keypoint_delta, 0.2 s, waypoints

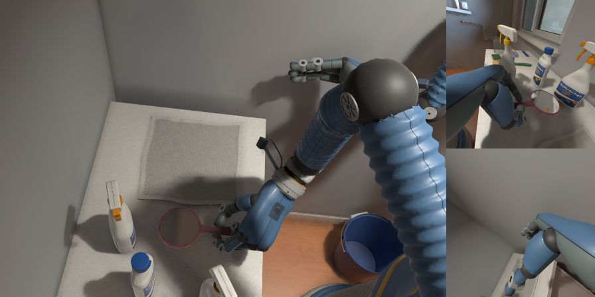R 316 879 768, -94 21 -27, -27 4 96, 154, tips 26 -17 196, 37 167 199, 7 168 200, -22 168 194. L 81 1076 435, -62 78 8, 13 0 99, 3, tips 30 -52 177, 33 -91 179, 11 -72 101, -18 -68 90. Camera 1143, 8 84 54, 100 -9 0

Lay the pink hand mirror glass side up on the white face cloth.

R500500500500501500500500500 L496496519500498505499499514t501486494i502513493m500501501r500500500
